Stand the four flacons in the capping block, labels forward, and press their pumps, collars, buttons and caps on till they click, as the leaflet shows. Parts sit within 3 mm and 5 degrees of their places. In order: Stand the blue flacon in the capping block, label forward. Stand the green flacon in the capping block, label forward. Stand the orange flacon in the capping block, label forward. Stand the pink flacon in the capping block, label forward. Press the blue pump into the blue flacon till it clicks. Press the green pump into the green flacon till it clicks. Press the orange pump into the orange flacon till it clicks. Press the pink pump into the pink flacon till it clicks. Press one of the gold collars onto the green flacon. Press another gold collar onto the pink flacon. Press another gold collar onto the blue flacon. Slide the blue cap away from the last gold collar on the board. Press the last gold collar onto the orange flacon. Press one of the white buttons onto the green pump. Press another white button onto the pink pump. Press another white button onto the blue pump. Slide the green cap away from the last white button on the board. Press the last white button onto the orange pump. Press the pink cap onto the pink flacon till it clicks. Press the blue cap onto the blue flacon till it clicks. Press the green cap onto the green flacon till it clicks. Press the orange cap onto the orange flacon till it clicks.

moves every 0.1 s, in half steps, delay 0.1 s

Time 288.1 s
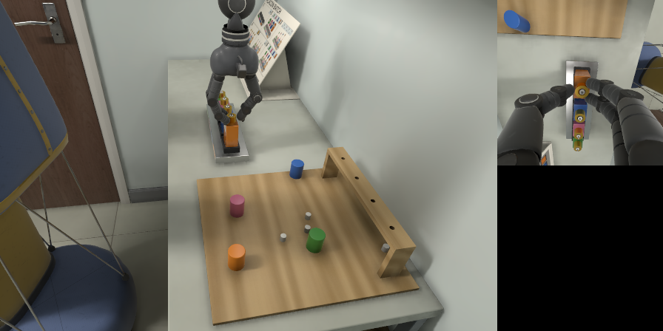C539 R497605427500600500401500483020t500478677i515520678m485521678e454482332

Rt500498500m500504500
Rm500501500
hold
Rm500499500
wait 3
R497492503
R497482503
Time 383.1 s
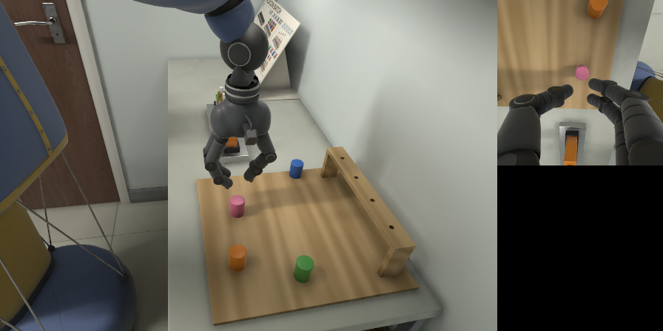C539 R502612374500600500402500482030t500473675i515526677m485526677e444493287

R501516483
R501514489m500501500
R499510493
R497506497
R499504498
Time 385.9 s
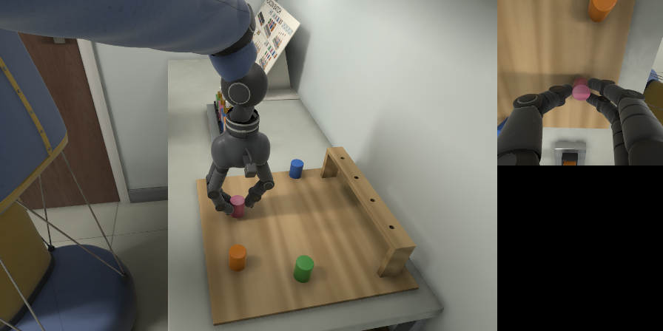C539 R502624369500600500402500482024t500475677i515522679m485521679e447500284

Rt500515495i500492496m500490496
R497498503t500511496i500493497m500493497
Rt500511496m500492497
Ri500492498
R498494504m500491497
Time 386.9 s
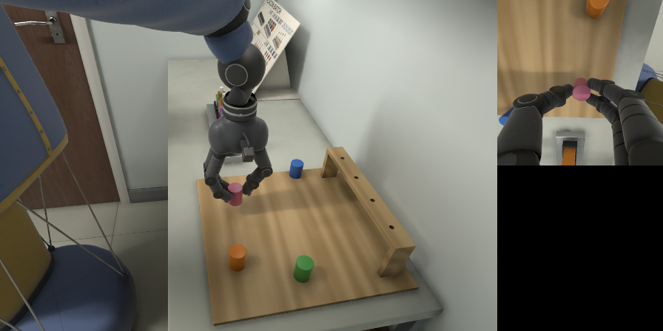C539 R500617374500600500402500483021t500477676i515521678m485521678e445495286

R452458588t500513495m500489496
R452466588t500515495i500489496m500488496e512478553
R452468590e512476559
R456468592e514480562
R463468597i500488496e517484568
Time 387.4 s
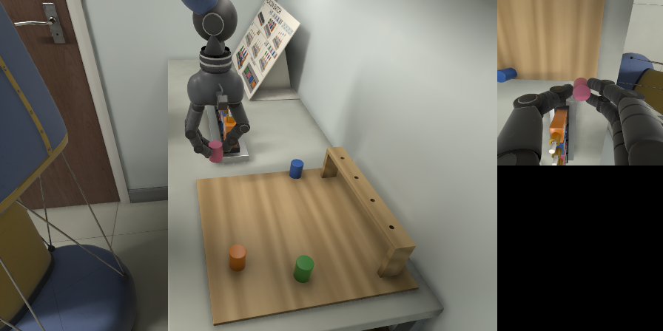C539 R488605397500600500402500482020t500478676i515521678m485521678e447487301

R474468600e516486573
R483468602e516488579
R495468600e516490582
R506468601e514490589
R515470602e513492590
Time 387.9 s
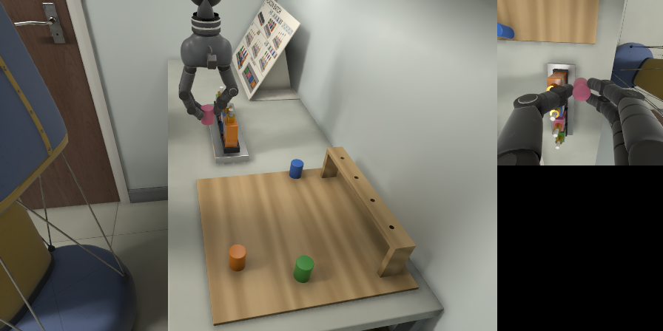C539 R482597424500600500402500483020t500478676i515521678m485520678e451481323

R517470602e510496593
R517474602e507498593
R519480600
R515494590
R513510576
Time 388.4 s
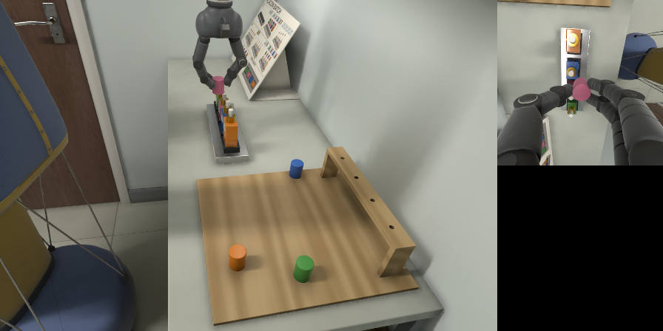C539 R487590451499600500402499482020t500478676i515521678m485520678e453479349

R508522549
R503526524
R499520508
R498510501
R497504500
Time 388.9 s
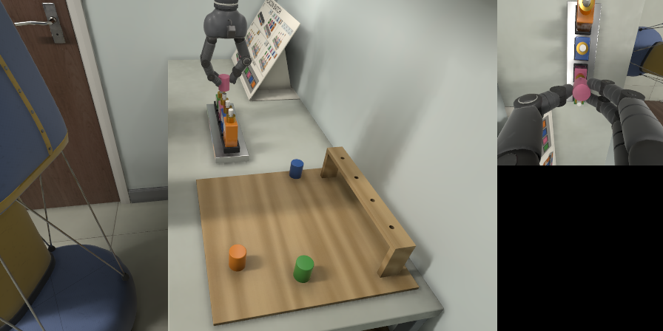C539 R490596463500600500402500483020t500478676i515521678m485520678e456484361

R498500501500498500500
hold
hold
hold
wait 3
R497510500t500518493i500485495m500485495
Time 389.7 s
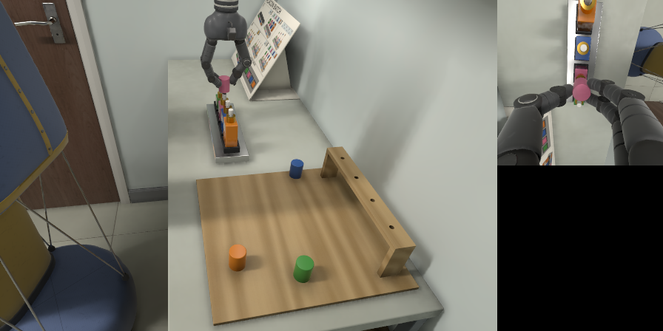C539 R490596463500600500402500482020t500478676i515521678m485520678e456484361

R499520498t500531485i500475490m500475490
R500524497t500538478i500469485m500468485
R499526498t500539478i500469485e508512501
R497526500i500468485m500468485
R497524503
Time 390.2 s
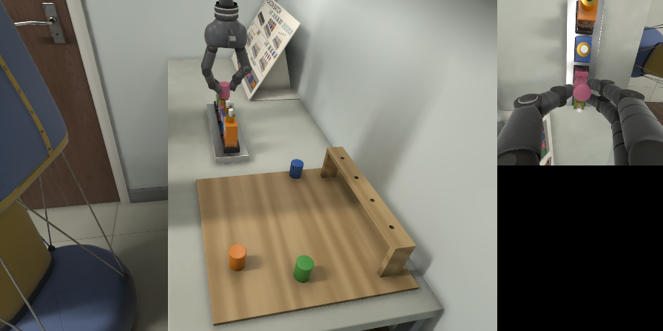C539 R490602462500600500402500482018t500479675i515521678m485520678e458487360

R497520503
R498516501
hold
R498500501
hold
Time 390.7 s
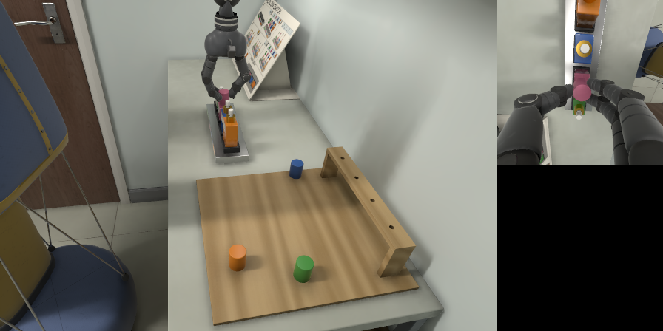C539 R490606462500600500402500482018t500479675i515520678m485520678e460489361

hold
R498510501
R498518501
R498524501
R498528501
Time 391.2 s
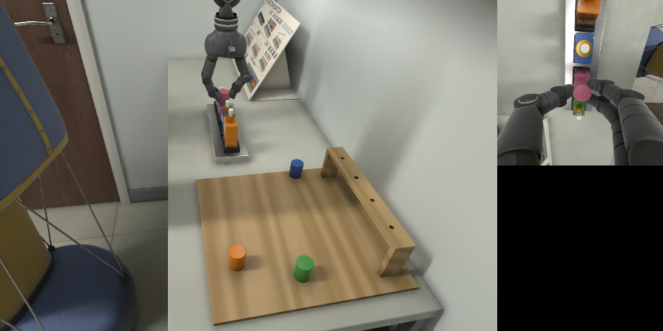C539 R490607462500600500402500482018t500480675i515521677m485520677e460490361

R498528501
hold
hold
R496518501499500498500t500520491i500483494m500483494
R496510501t500499500i500499500m500499500
R497504503t500499500i500501500m500501500
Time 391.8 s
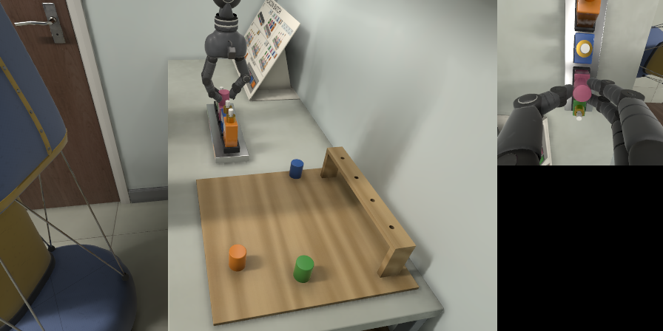C539 R490607462500600500402500482020t500478675i515521677m485520677e460490361

R498500501t500498500i500502500m500502500
R498498501t500498500i500503500m500503500
R496498501t500492500i500508500m500509500
Rt500490501i500509500m500511500
Rt500492501m500508500
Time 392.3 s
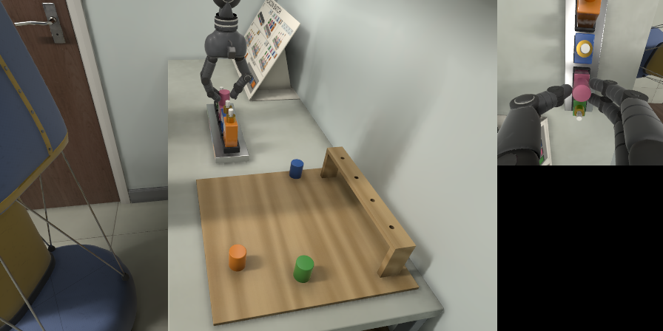C539 R490607462500600500402500482032t500472675i515527677m485527678e460490361

R498494501
R500472500
R503446497
R514428482500498500500
R528428465500496500500e473460476
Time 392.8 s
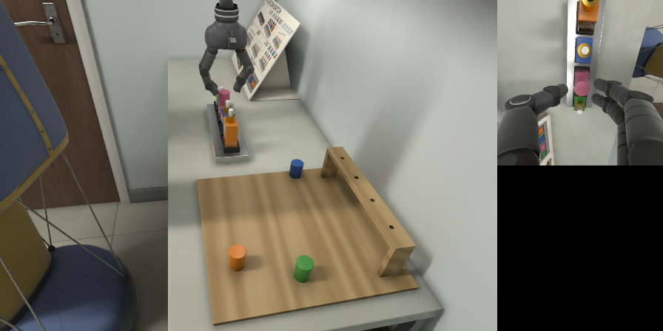C539 R491600461500600500402500481043t500467676i515532678m485532678e458487360

R548454445500492500500
R560486429500490500500
R569516421500490500500
R569530421500488500500
R565534422499488498500
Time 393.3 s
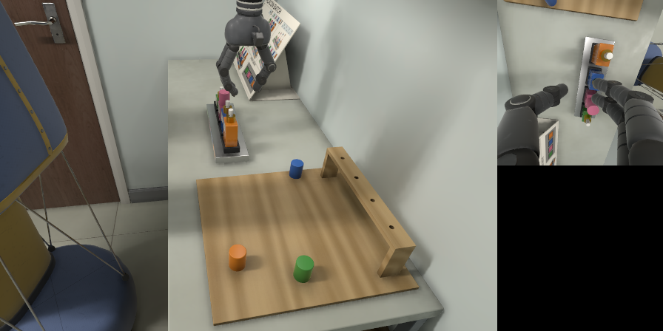C539 R506594444500600501404500473043t500467676i515532678m485532678e455482349

R565534422499490498500
R566534424499490498500e511518467
R569534421499490498500e510518470
R566534421499488498500e512522471
R566536424499488498500e513526473
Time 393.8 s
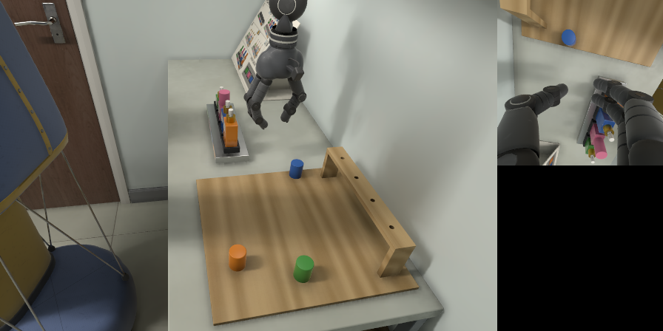C539 R525604421500600500407500463043t500467676i515532678m485532678e458487338

R557538431499490498500e514528477
R549536444499492498500e514528482
R532532461e514524488
R520528477499498498500e512522492
R508518491e510516496
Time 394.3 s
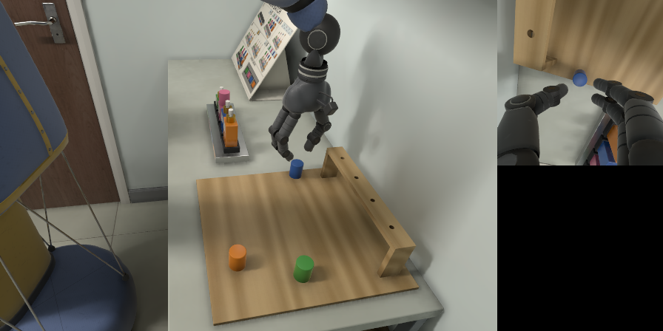C539 R538614405499600500410500457043t500467676i515532678m485532678e461493332

R502508499e506510500
R498500501
R498500501
hold
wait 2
R498510501502498499500t500504500i500496500m500496500
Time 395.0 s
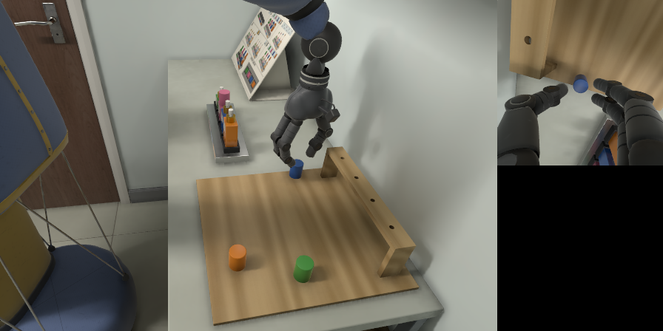C539 R539617404500600500410500456043t500467676i515532678m485532678e462494332

R500524503
R500530503m500496500
R500528503t500504500i500496500m500496500
R498520501t500504500i500496500m500496500
R496512501m500496500
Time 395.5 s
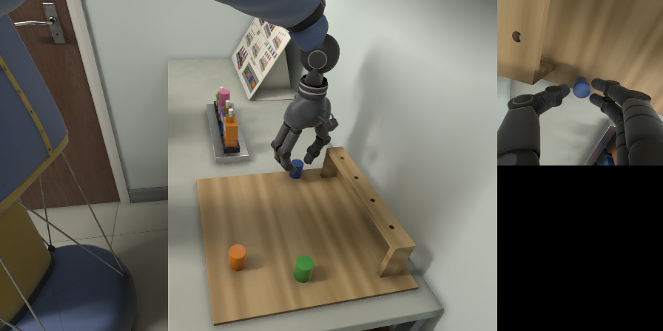C539 R539623404500600500410500456035t500471676i515528678m485528678e464498331

R496504501t500504500i500496500m500496500
Rt500504501i500496501m500496501
R500498503m500496501
Rt500499500i500496500m500501500
Ri500494500
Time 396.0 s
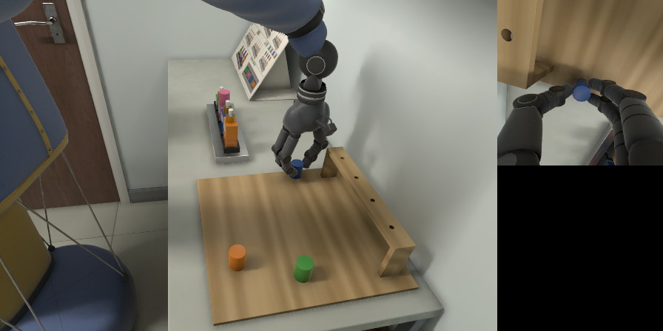C539 R539625404500600500410501456024t500476677i515523678m485523679e464499330

Rt500507497i500496498m500494498
Rt500514495i500493497m500490497
Rt500512497i500496498m500492498
R497494503t500512497i500493498m500491498
R495474504
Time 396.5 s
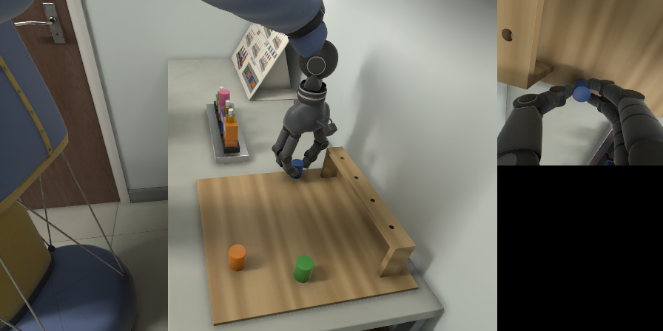C539 R539625404500600500410501456021t500478676i515521678m485523678e464499330

R491450508m500490497
R476428521500504500500
R461420534500506500500e476458515
R446426547498510501500
R435440557498512501500t500512496i500491497m500488496
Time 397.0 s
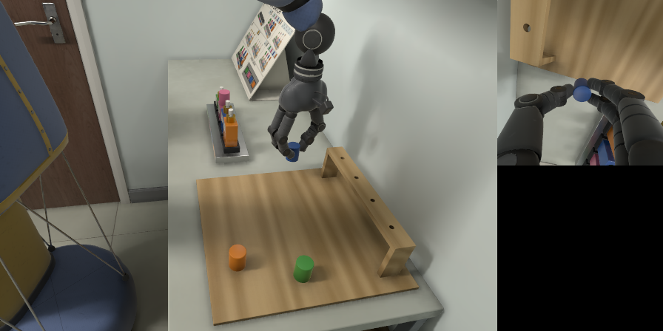C539 R535611408501600501409501458021t500478676i515521678m485523678e460491331

R429454562498512501500t500513495i500490497m500487496
R425462563500512503500t500515494i500489496m500486495
R425464566501512502500
R425464566500514500500e490482525
R422464566498514501500t500512496i500491497m500488496e490480530
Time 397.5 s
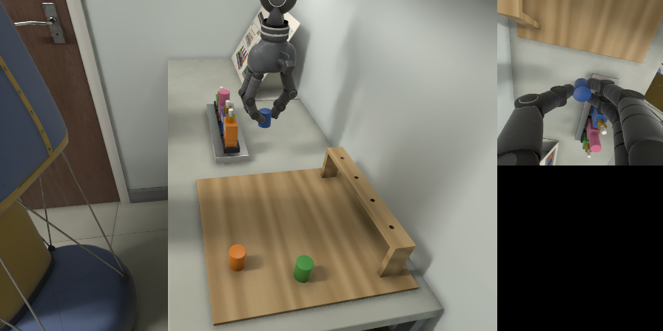C539 R516599424500600500405501468020t500479676i515521678m485523678e455484335

R423466567500512503500t500514495i500490497m500487496e492486531
R432472559501510502500i500489496m500486495e496492525
R441482551501510502500e500496524
R456496538501508502500
R468506528500504503500t500510497i500493498m500490497
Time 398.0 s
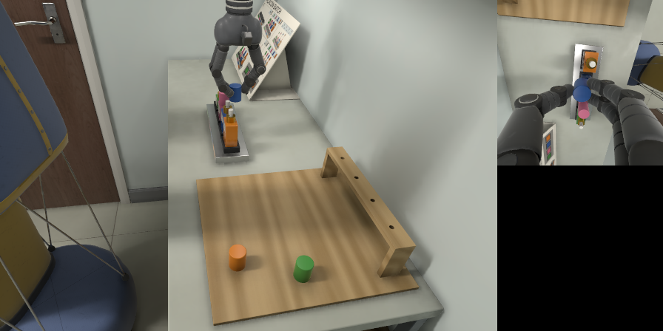C539 R497591441500600500402500480020t500478676i515521678m485522678e452479342

R482508516498502501500
R492504507500502500500t500510496
R497502503
hold
hold
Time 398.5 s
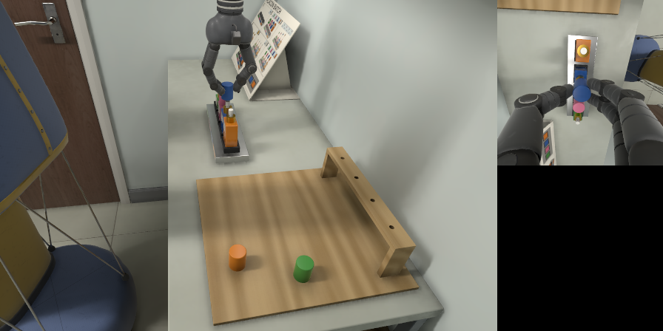C539 R493593444500600500402500482021t500478676i515521678m485522678e454480344

hold
hold
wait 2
R500510503t500518493i500488495m500484494
R498520504501500502500t500527487i500480492m500476490
R498526504t500529487i500479492m500475490
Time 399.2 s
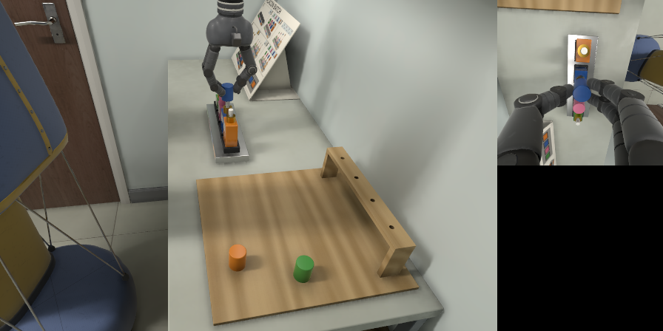C539 R493595444500600500402500482020t500478676i515520678m485522678e454481344

R500526503t500528487i500479492
R500528503m500475490
R497526503
R497522503
R497516503
